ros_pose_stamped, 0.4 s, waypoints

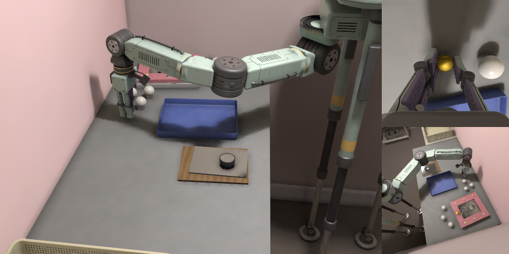R 832 122 39, -1 0 -100, -22 -98 0, 25. Base. Camera 433 1373 860, 12 -81 -57, -99 -14 -2
pose: {position: {x: 0.8324, y: 0.1225, z: 0.0395}, orientation: {x: 0.994, y: -0.111, z: -0.002, w: 0.001}}
gripper: {position: 0.0249}
base: {forward: 0.0000, left: 0.0000, turn_left: 0.000}

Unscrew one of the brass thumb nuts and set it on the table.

pose: {position: {x: 0.8322, y: 0.1229, z: 0.0221}, orientation: {x: 0.992, y: -0.123, z: -0.002, w: -0.002}}
gripper: {position: 0.0401}
base: {forward: -0.0001, left: 0.0000, turn_left: 0.000}
